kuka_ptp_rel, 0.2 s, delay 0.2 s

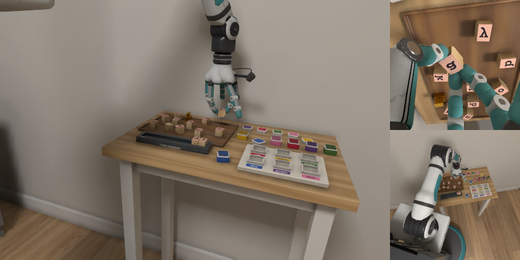R joints 0 67 76 0 37 -143, 679 4 81, 0 0 -100, -80 60 -1, 18, tips 0 -27 147, 112 -36 129, 7 10 147, -6 10 147, -112 -36 129. Torso joints 863. Base. Camera 18 -550 328, 66 66 -36, 72 -69 4

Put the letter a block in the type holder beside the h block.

PTP_REL {A1 0.33, A2 -1.84, A3 3.97, A4 0.08, A5 -1.76, A6 10.89}
GRIP(2.8)
